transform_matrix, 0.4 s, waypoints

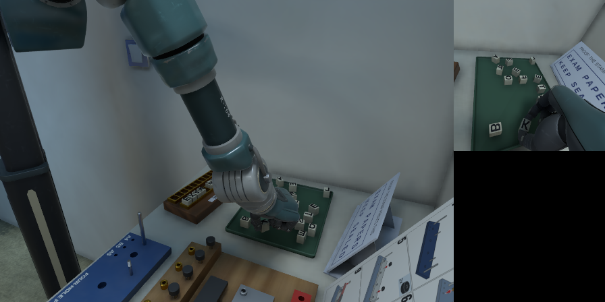R 307 -476 37, 4 33 -94, 99 -13 0, 7, tips 15 30 124, 15 61 125, 6 44 71, -10 40 62, -21 40 56. Base. Camera -39 -849 439, 51 76 -41, 82 -57 -2
matrix: 0.118 0.992 0.043 0.307 0.935 -0.125 0.331 -0.476 0.334 0.001 -0.943 0.037; gripper: 0.007; thumb: 0.015 0.030 0.124; index: 0.015 0.061 0.125; middle: 0.006 0.044 0.071; ring: -0.010 0.040 0.062; little: -0.021 0.040 0.056
base: 0.000 0.000 0.000

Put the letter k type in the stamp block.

matrix: -0.354 0.928 -0.118 0.281 0.875 0.373 0.308 -0.426 0.329 0.006 -0.944 0.092; gripper: 0.000; thumb: 0.016 0.039 0.122; index: 0.017 0.053 0.123; middle: 0.006 0.044 0.067; ring: -0.010 0.041 0.059; little: -0.021 0.040 0.053
